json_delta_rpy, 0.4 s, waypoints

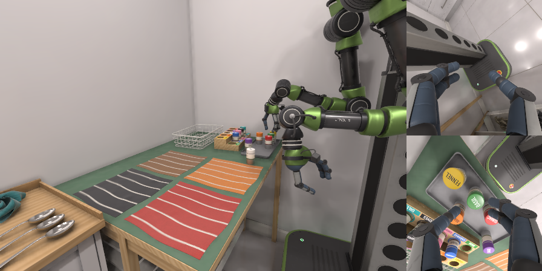R 363 -209 884, 1 0 -100, -76 65 0, 50, tips 0 -34 145, 12 33 146, -12 33 147. L 147 239 808, -60 -22 -77, 51 64 -58, 53, tips 0 35 146, 12 -34 146, -12 -34 146. Base. Camera 217 912 1127, 45 -86 -25, -89 -45 -4

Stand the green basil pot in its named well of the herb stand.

{"right": {"position": {"x": -9.1, "y": -4.4, "z": -32.8}, "rotation": {"roll": -0.1, "pitch": 0.0, "yaw": 0.6}, "grip": 0.40, "thumb": {"thumb_x": 0.0, "thumb_y": -0.3, "thumb_z": 0.0}, "index": {"index_x": 0.0, "index_y": 0.3, "index_z": 0.0}, "middle": {"middle_x": 0.0, "middle_y": 0.5, "middle_z": 0.0}}, "left": {"position": {"x": 0.2, "y": 0.1, "z": -0.1}, "thumb": {"thumb_x": 0.0, "thumb_y": -0.5, "thumb_z": 0.2}, "index": {"index_x": 0.0, "index_y": -0.4, "index_z": 0.0}, "middle": {"middle_x": 0.0, "middle_y": -0.4, "middle_z": 0.0}}}
